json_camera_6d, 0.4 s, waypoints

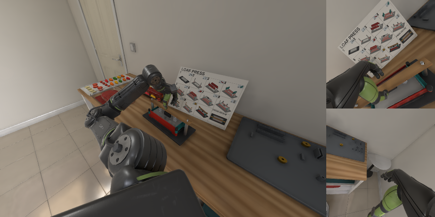R 339 271 -136, 0 80 60, 94 -20 26, 96, tips 15 -12 123, 21 106 124, 4 106 125, -13 107 122, -28 104 102. L 36 -19 609, -2 78 62, -71 43 -56, 40, tips 15 -19 124, 24 -75 126, 6 -75 126, -10 -40 65, -22 -39 59. Base. Head 71 37. Camera 499, 0 -80 -60
{"right": {"position": [0.339, 0.271, -0.136], "rotation": [-0.328, -0.571, 0.753, 0.945, -0.197, 0.261], "gripper": 0.096, "thumb": [0.015, -0.012, 0.123], "index": [0.021, 0.106, 0.124], "middle": [0.004, 0.106, 0.125], "ring": [-0.013, 0.107, 0.122], "little": [-0.028, 0.104, 0.102]}, "left": {"position": [0.036, -0.019, 0.609], "rotation": [0.708, 0.451, -0.543, -0.706, 0.431, -0.562], "gripper": 0.040, "thumb": [0.015, -0.019, 0.124], "index": [0.024, -0.075, 0.126], "middle": [0.006, -0.075, 0.126], "ring": [-0.010, -0.040, 0.065], "little": [-0.022, -0.039, 0.059]}, "base": [0.000, 0.000, 0.000], "head": [1.237, 0.649]}

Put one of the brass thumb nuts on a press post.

{"right": {"position": [0.340, 0.271, -0.136], "rotation": [-0.328, -0.571, 0.753, 0.945, -0.197, 0.262], "gripper": 0.096, "thumb": [0.015, -0.012, 0.123], "index": [0.021, 0.106, 0.124], "middle": [0.004, 0.106, 0.125], "ring": [-0.013, 0.107, 0.122], "little": [-0.028, 0.104, 0.102]}, "left": {"position": [0.172, 0.027, 0.562], "rotation": [0.714, 0.438, -0.546, -0.700, 0.434, -0.567], "gripper": 0.040, "thumb": [0.015, -0.019, 0.124], "index": [0.024, -0.074, 0.126], "middle": [0.006, -0.075, 0.125], "ring": [-0.010, -0.040, 0.066], "little": [-0.022, -0.039, 0.060]}, "base": [0.000, 0.000, 0.000], "head": [1.236, 0.650]}
